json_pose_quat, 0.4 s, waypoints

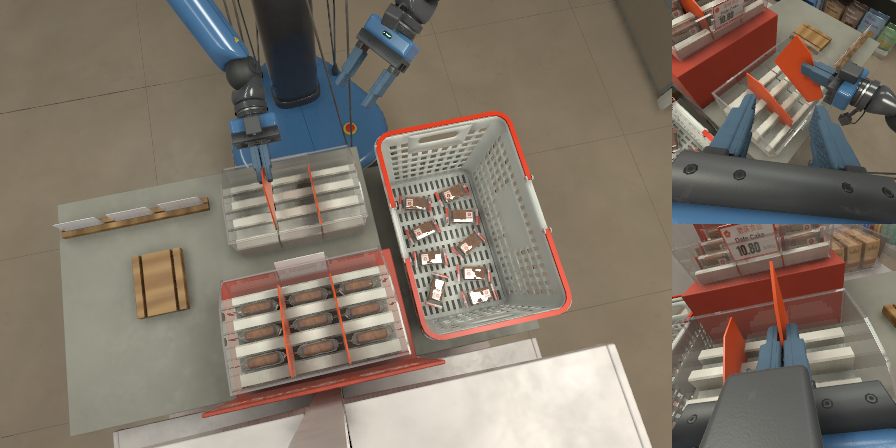R 435 -169 321, 98 -9 -17, -9 -100 -1, 7. L 383 37 461, 43 -73 -54, -88 -47 -6, 56. Base. Camera 809 -132 1210, -25 8 -96, 30 96 0
{"right": {"position": [0.435, -0.169, 0.321], "rotation": [0.025, 0.764, -0.038, 0.643], "gripper": 0.007}, "left": {"position": [0.383, 0.037, 0.461], "rotation": [0.224, 0.745, -0.463, 0.425], "gripper": 0.056}, "base": [0.000, 0.000, 0.000]}

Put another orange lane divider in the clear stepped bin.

{"right": {"position": [0.435, -0.170, 0.311], "rotation": [0.029, 0.762, -0.034, 0.646], "gripper": 0.000}, "left": {"position": [0.383, 0.038, 0.461]}}
